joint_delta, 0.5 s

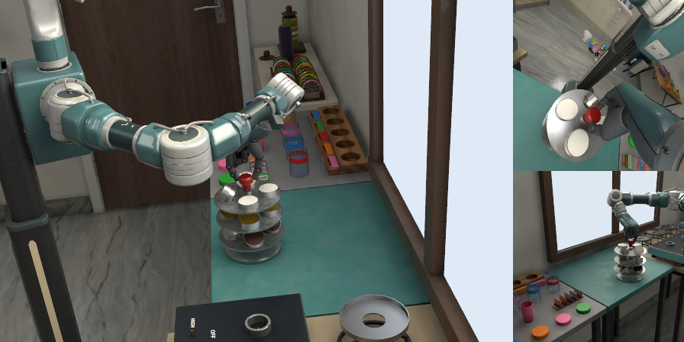R joints 84 60 -82 96 120 -112 -116, 420 -258 1006, 0 1 -100, -93 36 0, 17, tips 14 24 124, 15 67 125, 7 45 62, -10 43 56, -22 42 51. Torso joints 704. Base. Camera 22 -1631 1745, 26 85 -46, 94 -34 -9

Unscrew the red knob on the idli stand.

R497517503504503521544485t499508498i502491498m500500500r500499500l500500500 B500500500
